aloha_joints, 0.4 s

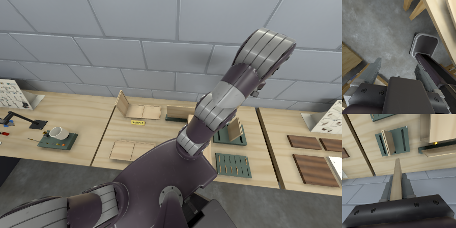R joints 83 20 6 100 -2 43 -40, 110 -621 1221, 0 -18 -98, 65 74 -14, 19. L joints 81 9 33 119 0 18 -81, 103 461 1080, 0 0 -100, 1 -100 0, 94. Torso joints 874. Base. Head -34 60. Camera -5 -39 1733, 41 -28 -87, -57 -82 0
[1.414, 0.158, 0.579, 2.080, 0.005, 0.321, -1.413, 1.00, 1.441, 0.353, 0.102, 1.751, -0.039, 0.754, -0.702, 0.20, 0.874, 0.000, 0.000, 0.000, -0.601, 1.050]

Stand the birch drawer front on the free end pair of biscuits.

[1.415, 0.160, 0.579, 2.079, 0.006, 0.323, -1.414, 1.00, 1.130, 0.227, 0.095, 1.824, -0.053, 0.804, -0.455, 0.00, 0.875, 0.000, 0.000, 0.000, -0.601, 1.049]
